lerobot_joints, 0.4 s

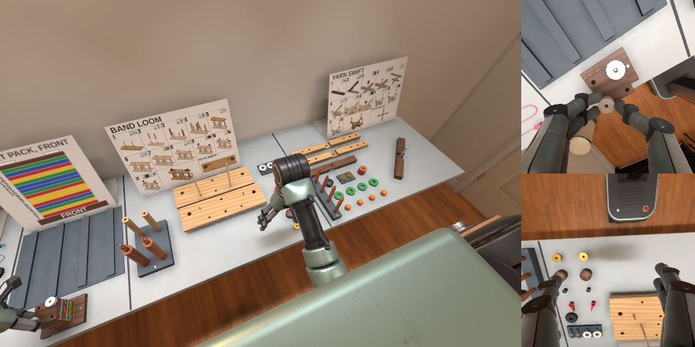R joints -1 -6 116 -6 -115 -93, 393 -216 135, 0 0 -100, 0 100 0, 126, tips 0 -75 146, 12 74 147, -12 74 147. L joints -9 52 96 52 -84 60, 383 493 100, 0 0 -100, -57 -82 0, 17, tips 0 17 146, 12 -16 147, -12 -18 147. Torso joints 887. Base. Camera 121 -27 787, 56 -23 -80, -38 -92 0
{"right_j1.pos": -1.1, "right_j2.pos": -5.7, "right_j3.pos": 116.3, "right_j4.pos": -6.3, "right_j5.pos": -115.1, "right_j6.pos": -92.8, "right_grip.pos": 100, "right_thumb_x.pos": 0.0, "right_thumb_y.pos": -74.9, "right_thumb_z.pos": 145.6, "right_index_x.pos": 11.5, "right_index_y.pos": 73.6, "right_index_z.pos": 146.7, "right_middle_x.pos": -11.5, "right_middle_y.pos": 73.6, "right_middle_z.pos": 146.7, "left_j1.pos": -9.1, "left_j2.pos": 52.5, "left_j3.pos": 95.6, "left_j4.pos": 51.8, "left_j5.pos": -84.4, "left_j6.pos": 59.7, "left_grip.pos": 14, "left_thumb_x.pos": 0.0, "left_thumb_y.pos": 17.0, "left_thumb_z.pos": 145.6, "left_index_x.pos": 11.5, "left_index_y.pos": -16.3, "left_index_z.pos": 146.7, "left_middle_x.pos": -11.5, "left_middle_y.pos": -18.1, "left_middle_z.pos": 146.9, "t1.pos": 887.3, "forward.pos": 0.0, "left.pos": 0.0, "turn_left.pos": 0.0}

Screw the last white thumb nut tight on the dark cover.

{"right_j1.pos": -1.2, "right_j2.pos": -5.7, "right_j3.pos": 116.4, "right_j4.pos": -6.3, "right_j5.pos": -115.1, "right_j6.pos": -92.8, "right_grip.pos": 100, "right_thumb_x.pos": 0.0, "right_thumb_y.pos": -74.9, "right_thumb_z.pos": 145.6, "right_index_x.pos": 11.5, "right_index_y.pos": 73.6, "right_index_z.pos": 146.8, "right_middle_x.pos": -11.5, "right_middle_y.pos": 73.6, "right_middle_z.pos": 146.8, "left_j1.pos": -8.8, "left_j2.pos": 52.3, "left_j3.pos": 95.3, "left_j4.pos": 51.7, "left_j5.pos": -84.6, "left_j6.pos": 72.4, "left_grip.pos": 0, "left_thumb_x.pos": 0.0, "left_thumb_y.pos": -3.8, "left_thumb_z.pos": 135.8, "left_index_x.pos": 11.5, "left_index_y.pos": -1.0, "left_index_z.pos": 140.7, "left_middle_x.pos": -11.5, "left_middle_y.pos": -1.1, "left_middle_z.pos": 140.2, "t1.pos": 887.3, "forward.pos": 0.0, "left.pos": 0.2, "turn_left.pos": 0.0}
